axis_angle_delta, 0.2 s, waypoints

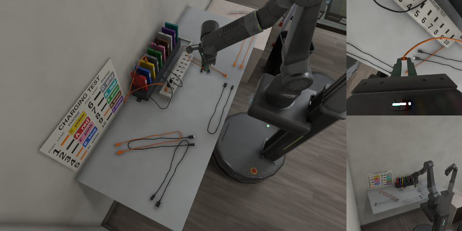R 458 68 127, -3 -3 -100, 67 -74 0, 15. Base. Camera 289 785 991, 20 -41 -89, -90 -44 0

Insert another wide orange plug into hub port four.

position: 1.7 2.6 -0.6; rotation: 0.44 -0.35 0.83 18.7; gripper: 0.0
base: 0.0 0.0 0.0
